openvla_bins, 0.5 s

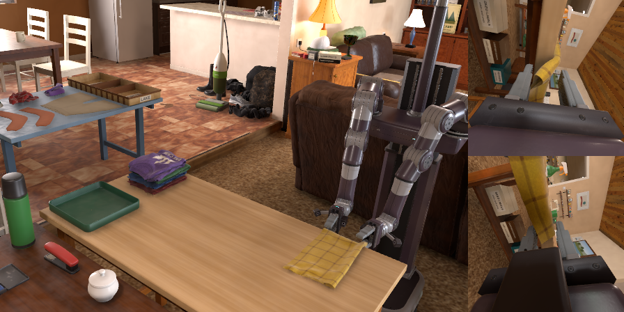R 354 280 1685, -47 34 -81, 4 -91 -40, 36. L 454 313 1618, -70 24 -67, 6 -92 -39, 46. Base. Camera 1711, 5 -91 -40

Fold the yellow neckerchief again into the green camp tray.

129 125 129 128 125 129 90 128 126 126 129 129 126 99 128 128 128
